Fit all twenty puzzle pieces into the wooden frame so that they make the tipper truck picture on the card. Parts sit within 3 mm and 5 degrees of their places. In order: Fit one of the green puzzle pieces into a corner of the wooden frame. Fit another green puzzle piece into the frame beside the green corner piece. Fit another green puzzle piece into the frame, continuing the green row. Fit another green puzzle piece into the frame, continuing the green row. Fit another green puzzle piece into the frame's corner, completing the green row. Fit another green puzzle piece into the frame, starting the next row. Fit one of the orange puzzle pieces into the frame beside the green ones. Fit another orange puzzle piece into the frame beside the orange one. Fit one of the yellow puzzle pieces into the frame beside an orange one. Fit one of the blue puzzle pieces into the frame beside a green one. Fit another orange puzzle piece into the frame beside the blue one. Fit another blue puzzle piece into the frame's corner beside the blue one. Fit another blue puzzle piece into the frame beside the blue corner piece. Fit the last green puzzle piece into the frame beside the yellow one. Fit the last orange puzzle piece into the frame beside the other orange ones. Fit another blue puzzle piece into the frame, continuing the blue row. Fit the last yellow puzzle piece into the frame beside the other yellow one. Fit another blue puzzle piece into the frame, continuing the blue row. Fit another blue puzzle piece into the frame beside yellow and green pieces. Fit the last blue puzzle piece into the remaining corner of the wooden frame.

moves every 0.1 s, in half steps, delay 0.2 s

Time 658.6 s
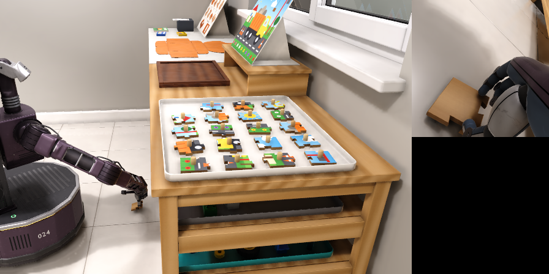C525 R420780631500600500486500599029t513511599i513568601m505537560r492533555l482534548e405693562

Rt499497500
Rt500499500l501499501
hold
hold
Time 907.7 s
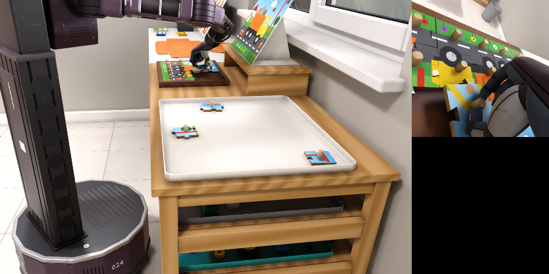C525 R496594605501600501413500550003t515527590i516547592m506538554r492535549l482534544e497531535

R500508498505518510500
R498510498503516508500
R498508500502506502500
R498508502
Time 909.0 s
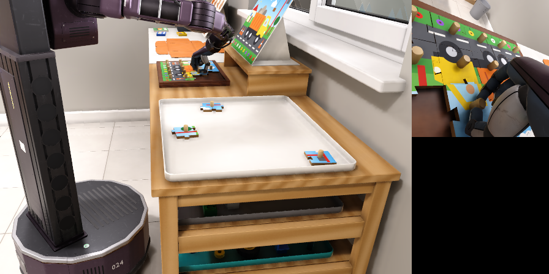C525 R496598604496600503418495557003t515527590i516547592m506538554r492535549l482534544e497535533

Rt500501500i500499500
Rt500499500i500501500
Rt500497500i500503500
Rt500495501i500505500
R498500500t499493501i498510499m500499504r500500502l500499502
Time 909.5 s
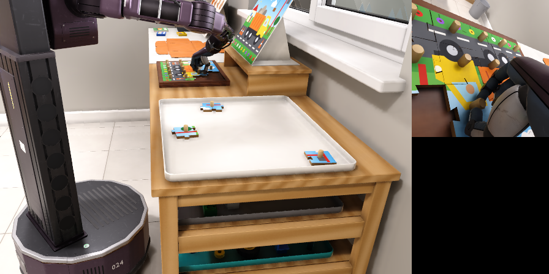C525 R496599604496600504419495558004t515526591i516548592m506538554r492535549l482534544e497535533

Rt500497500i499507500m500499506l500499503
Rt500500499m500499506r500499505
Rm499500504
Rr500499504l500500501
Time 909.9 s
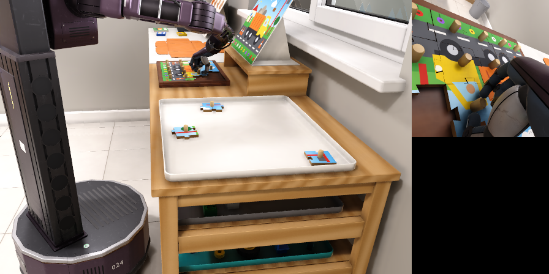C525 R496599604496600504419495558014t514520591i514557592m506537557r492535550l482534546e497535533

R498496500m500500502l500500501
R498480500l500500501
R498462494l501499502e505476488
R502452470498508498500e508464460
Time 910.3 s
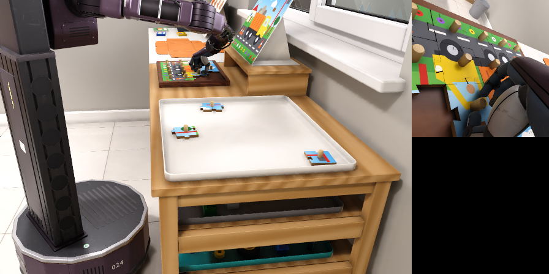C525 R496599604496600503419495558013t514521590i515557592m505537562r492534555l482533548e497535533

R506454440498516498500e507464420
R510468408500524500500l500500501e503474394
R513484391500530500500
R515494385498532500500
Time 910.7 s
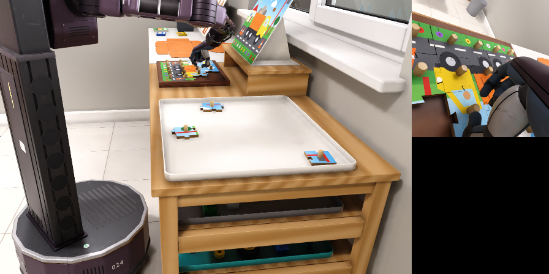C525 R497591599498600503422496562013t514522590i515557592m505536562r492534555l482532549e498529525

R515498383498532500500
R513500385498530500500
R513500383498530500500
R513500383498532500500
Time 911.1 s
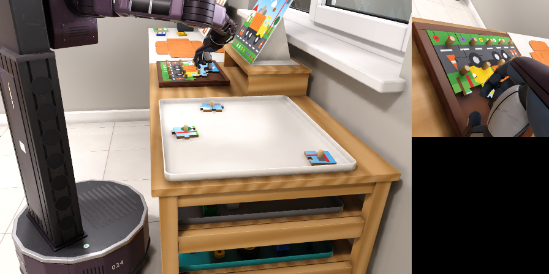C525 R501589576499600503437497578013t514522590i515557592m505536562r492534555l482533550e495527500

R515498383498532500500
R515498383496532500500
R515500385496530500500
R515502389498530500500e434496434
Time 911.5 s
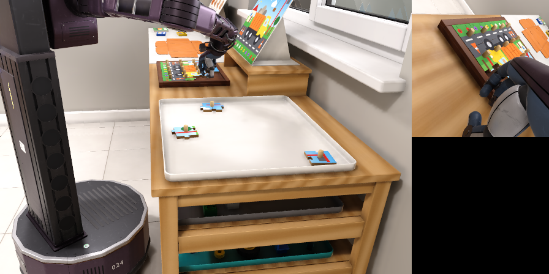C525 R504589552500600503456497590013t514522590i515557592m505536562r492534555l482533550e484525478

R512508397498528500500e437500444
R511514413498524500500
R508522430498518502500
R505528454498512502500
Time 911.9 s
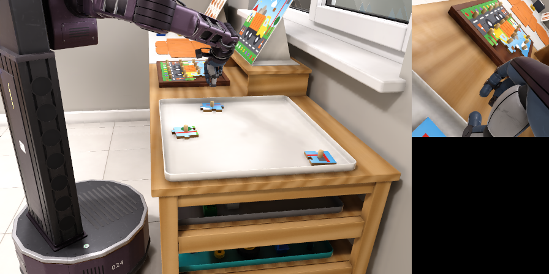C525 R507589529500600502476499597013t514522590i515557592m505536562r492534555l482533550e471524463

R504528474498508500500
R503518490
hold
R500500502498500500500
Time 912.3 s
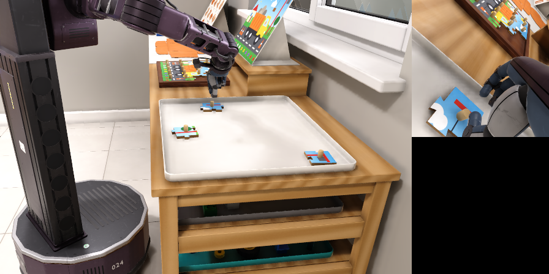C525 R508594518500600501485499599013t514522590i515557592m505536562r492534555l482533550e466524460

hold
hold
R498508504
R498518506t500502500i500499499
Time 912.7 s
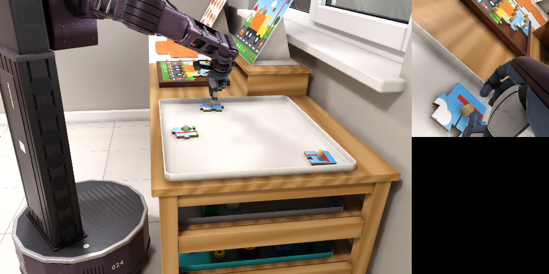C525 R509595518500600500486500599013t514522590i515557592m505536562r492534555l482533550e466524460

R500528504t500503499i500497498m500500499l500500499
R500528502t500504500i500495500m499500500l500501500
R500520502
R500512502t500503501i500496501m500500501
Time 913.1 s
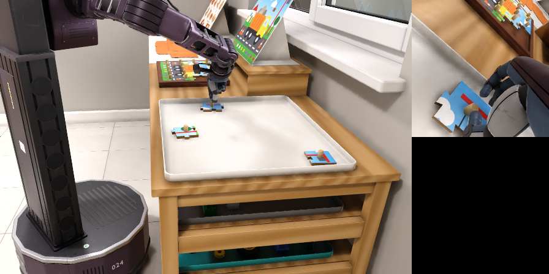C525 R509599518500600500486500599011t514523590i515556591m505536562r492534555l482533550e468524461

R498504502i501495500
Rt500502500i501495500l500499500
Rt500502500i501495500
Rt500499499i500499499
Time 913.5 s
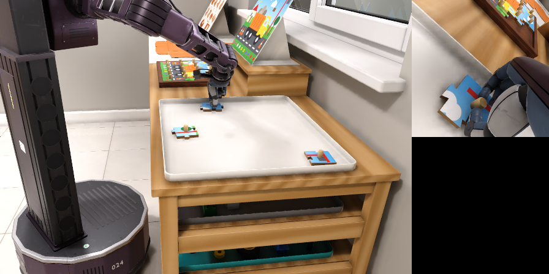C525 R509602518500600500486500599004t514527591i515551592m505536562r492534555l482533550e469525462

Rt500502498i500497498m500500498r500500499l500500499
Ri500497497m500500497r500500497l501500498
Rt501505498i501496498
R500500504m500500497l501500498
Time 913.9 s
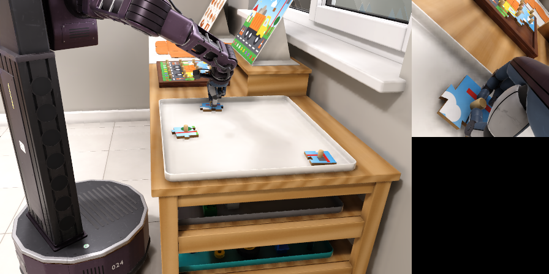C525 R509602518500600500486500599004t514526590i515549592m505536562r492534555l482532550e469525462

Rm500500497r500500498l500500498
Ri500496499r500500498l500500498
Rm500500497r500500498l500500498
Rr500500498
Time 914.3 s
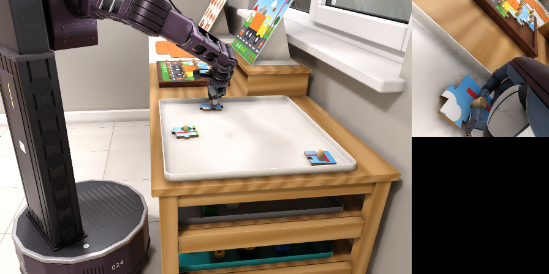C525 R509602519500600500486500599002t515527590i516548591m505536558r492534552l483533547e469525462

hold
R500488500i501496498m500501498r499501499l500501499
R500470500
R499452514500506500500
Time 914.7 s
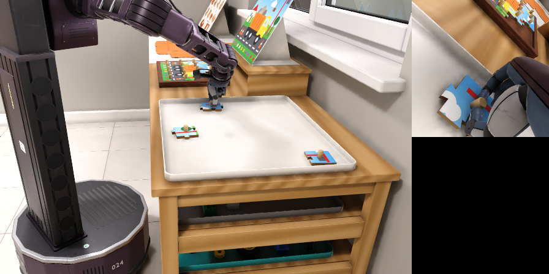C525 R509602519500600500486500599002t515527590i515548592m505536556r492533550l482533545e469525462

R500440534500516500500
R500446564500530500500r500501499l500501499
R502466594500546500500
R503484612500554500500
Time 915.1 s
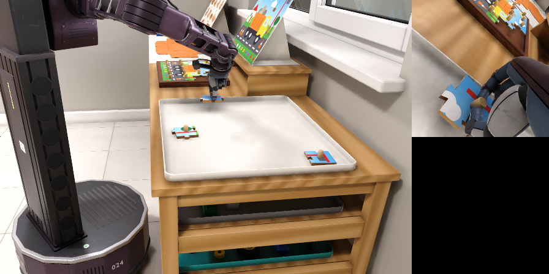C525 R509594521500600500491500600003t515527590i516548592m505537554r491534549l482534545e467524460

R503494616500556500500
R503498614502556500500
R503500612502556498500e562516562
R503500614502556498500e569514580
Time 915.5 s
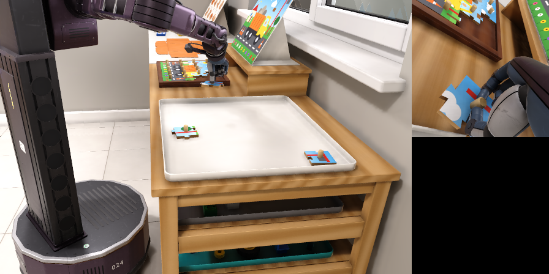C525 R510589541500600499525501597003t515527590i516548592m505537554r492535548l482535544e473524465

R502500620502558498500e574514601
R504500625502560498500
R504498623500562496500
R504498621500562496500
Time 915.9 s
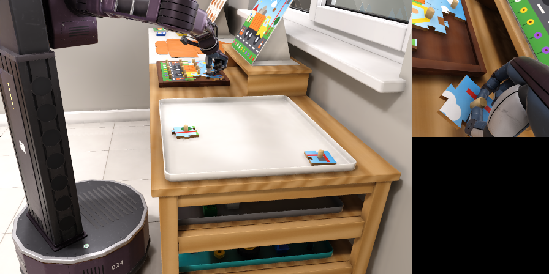C525 R510589564499600500559500581003t515527590i516548592m505537554r492535548l482535544e486527481

R503500616500560498500
R501504610500554500500e525498652
R500510592498546498500e511482637
R501514574498538496500e500480620
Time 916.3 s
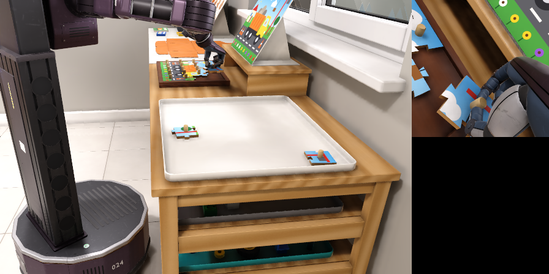C525 R511589588501600501587499549003t515527590i516548592m505537554r492535548l482535544e497532510

R501522546500524498500e495488580
R501524522500512498500e495492546
R499516508e497496520
R498504502500502500500e500498506
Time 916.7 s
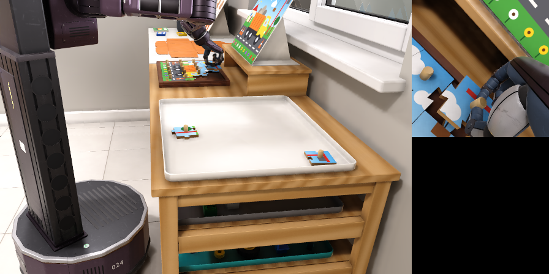C525 R512592604501600500597499525003t515527590i516548592m505537554r492535548l482535544e498528533

hold
hold
R498498500
Rt500503499i501495497
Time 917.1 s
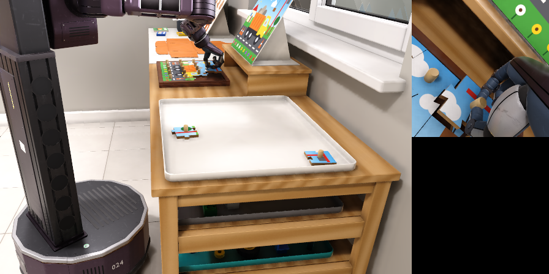C525 R512594605501600500597498522003t515527590i516548592m505537554r492535548l482535544e498528536

hold
R496498500
hold
hold
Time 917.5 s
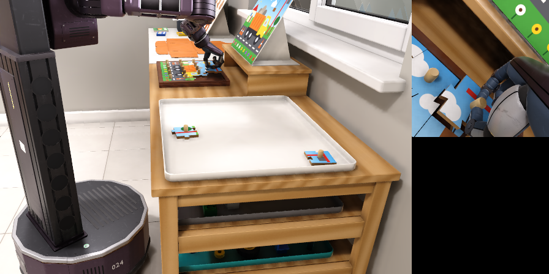C525 R512594605501600500597498523003t515527590i516547591m505537554r492535548l482535544e498528536

R498500500
R500504500500502498500
R500508500e499492508
R500510500498502498500e499488508
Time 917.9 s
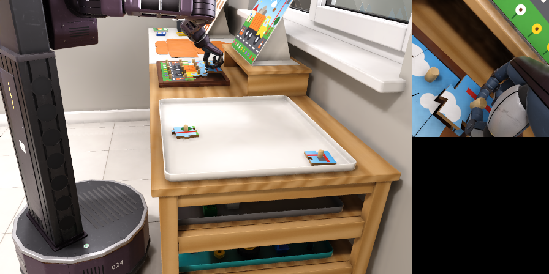C525 R512595605502600500597498522003t515527590i516547591m505537554r492535548l482535544e498528536

R498508500e499488508
R498510500e498494508
R498510500e500494506
hold
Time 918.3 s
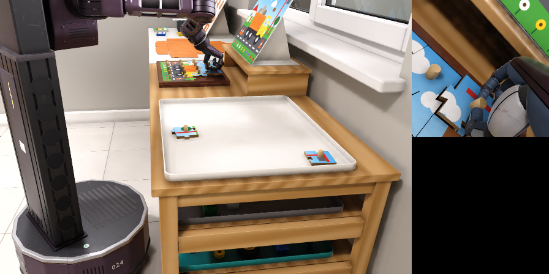C525 R512597605503600500598497521003t515527590i516547591m505537554r492535548l482535544e497527537

hold
hold
hold
hold
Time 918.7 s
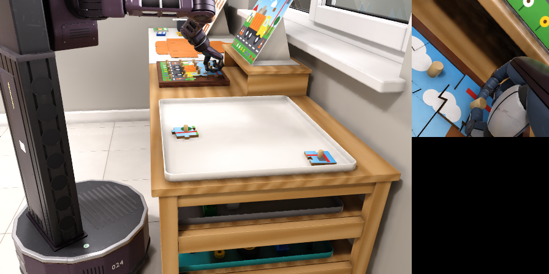C525 R512598605503600500598498521003t515527590i516547591m505537554r492535548l482535544e497526538

R498504500
R496506502500502500500i500497498
R496506502t500501500i500499500
Rt500499500i500501500
Rt500496500i500503500
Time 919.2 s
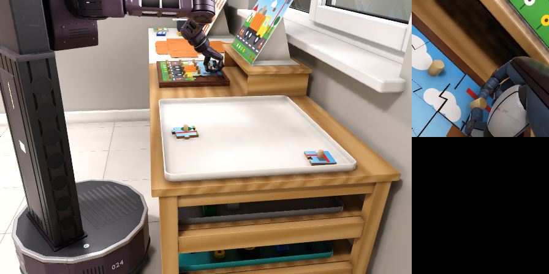C525 R512599605502600500598498521003t515527590i516547591m505537554r492535548l482535544e497526539

Rt500495500i500505500
Rt500493501i499509500m500499504r500500502l500499502
Rt500498500i499507500m500500505r500500503l501498503
Ri499504500m500500505r500499503
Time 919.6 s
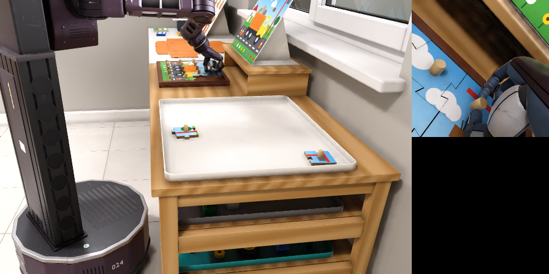C525 R512599605502600500598498520008t515524590i516551591m505537554r492535548l482535544e497527539

Rm500500505r500500502l501499503
Rt500501500r500500502
R498494500
R498480500r500500502l500500501e502478500
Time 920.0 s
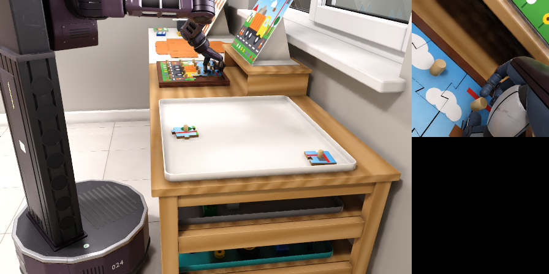C525 R512599605502600500598498520013t514521590i515557591m505537560r492534551l482533547e497527539

R498462496l500500501e500462496
R500454470500502500500r500500502l500500501e504456472
R504458438500504500500l500500501
R506470408500506500500
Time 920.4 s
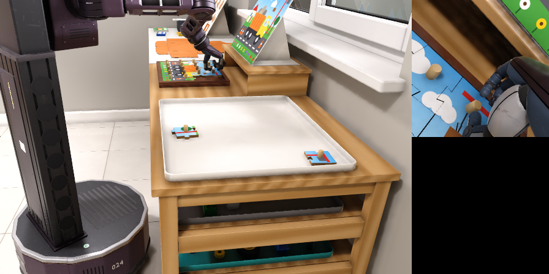C525 R512596605502600500598498521012t514522590i515557591m505537562r492535554l482532549e497523539

R505478392500508500500r500499501
R503490384500508500500
R503496384500508500500e489496385
R503500382498510502500
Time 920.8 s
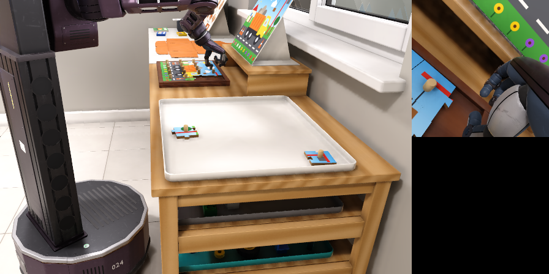C525 R513589588503600500599497517012t514522590i515557591m505537562r492534555l482532550e499518523

R501500384498510502500
R499500382498512502500
R499498384500512500500
R497500386500512500500
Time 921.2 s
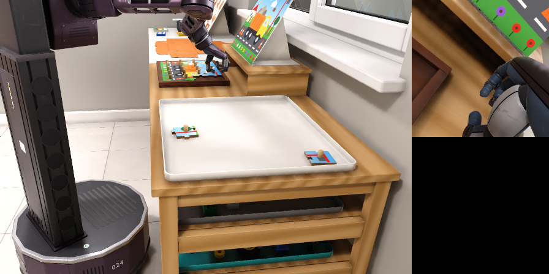C525 R514589565502600500599498511012t514522590i515557591m505537562r492534556l482532550e495519500

R495500385500512500500
R493500385500514500500
R491500383500516500500
R489500383498518502500e405518418
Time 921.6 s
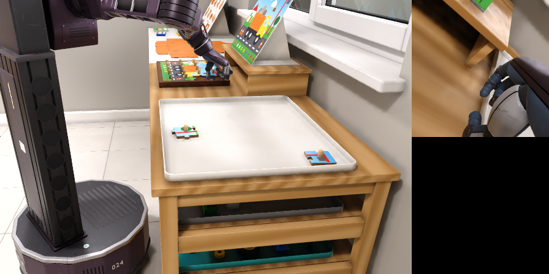C525 R514589541502600500600498502012t514522590i515557591m505537562r492534556l482532550e483524476

R487500385498518502500e404502430
R485498385498520500500e400498438
R481498387500522500500e397500447
R475500388500524500500e396504457
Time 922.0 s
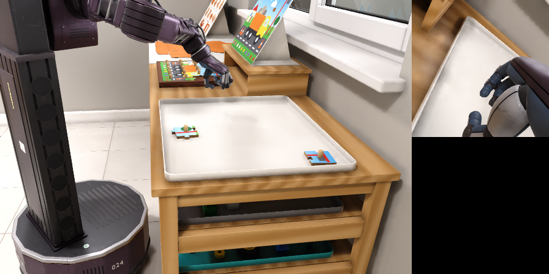C525 R512589517501600500600499491012t514522590i515557591m505537562r492534556l482532550e463528458

R471500390500528500500
R463500391498532500500
R454500397498534502500
R444502406500538502500e421470487
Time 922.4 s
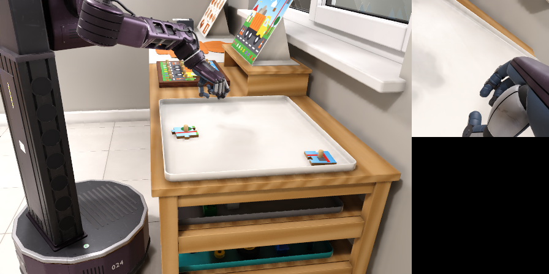C525 R508589494501600501597499474012t514522590i515557591m505537562r492534556l482532550e442529449

R439502420500540500500e436452494
R442512440500538500500e460456499
R450524459500532500500e480464501
R467532478500522502500e506476502
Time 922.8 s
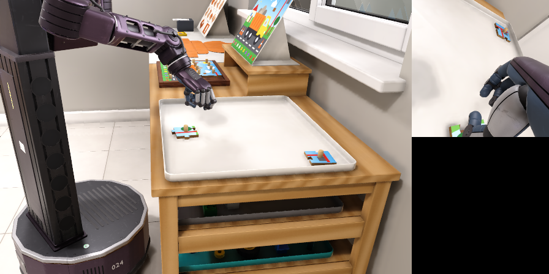C525 R497589474501600500587500450012t514522590i515557591m505537562r492534556l482532550e425523446

R481530491498512502500e516484501
R492518499e516492501
R498506502
R500500504500500500500
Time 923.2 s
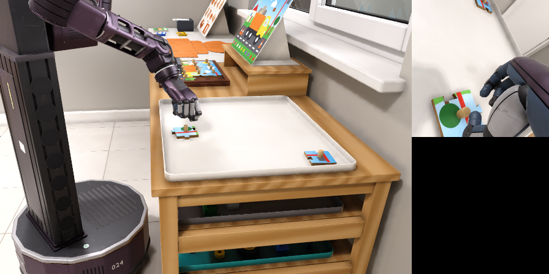C525 R490594468500600500577500437012t514522590i515557591m505537562r492534556l482532550e424517446

hold
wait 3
R502500504
hold
hold
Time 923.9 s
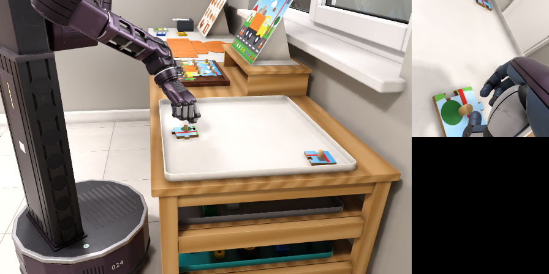C525 R489595468500600500577500436012t514522590i515557591m505537562r492534556l482532550e425517446

R502498502
hold
hold
R500510502
R500518502t500502500i500499500
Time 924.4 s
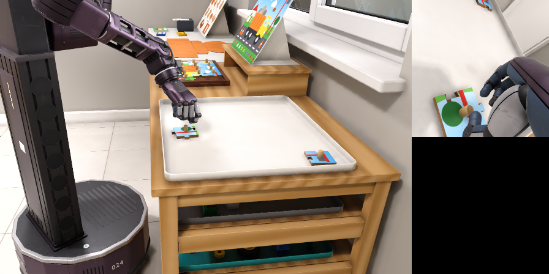C525 R490595468500600500577500436012t514522590i515557591m505537562r492534556l482532550e425517446

R502526502t500503499i500497499r500500499
R500528502t500504500i500496500r500500499
R500522502i500495500r500501500
R500512502t500502501r500500501
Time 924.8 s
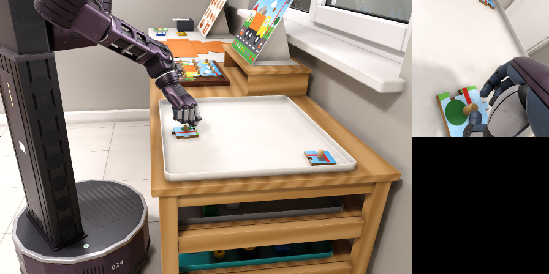C525 R490598468500600500577500436010t514523590i514556591m505537562r492534556l482532550e427519446

Rt500502500i501495500
Rt500502500i501495500
Rt500502500i501495500
Rt500499499i500499499
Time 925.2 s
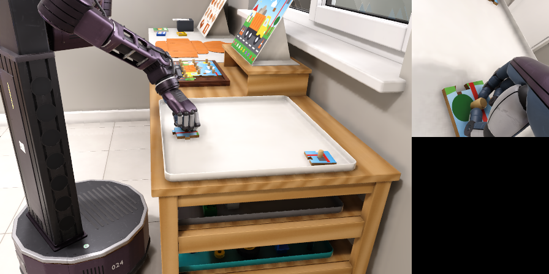C525 R490602468500600500577500436005t515527591i515551591m505537562r492534556l482532550e428521446

Rt500502498i500498498m500500499r500500498l500501499
R500490504i500498498m500500497l501500498
R500472504t501505499i501496499r500500497
R503454512500494500500m500500497l501500498
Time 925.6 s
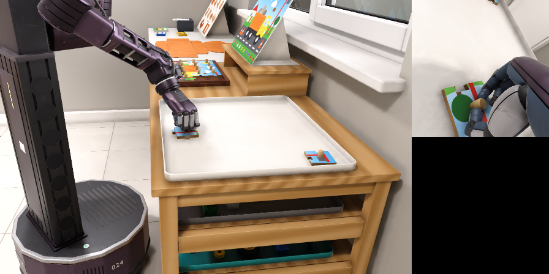C525 R490602468500600500577500436004t514526590i515549591m505537562r492534556l482533550e428521446

R508442529500480502500m500500497r500500498l500500498
R515448551500464500500t500504498i500495498r500500498l500500498
R521464573500448500500m500500497r500500498l500500498
R525482588500438500500r500500498
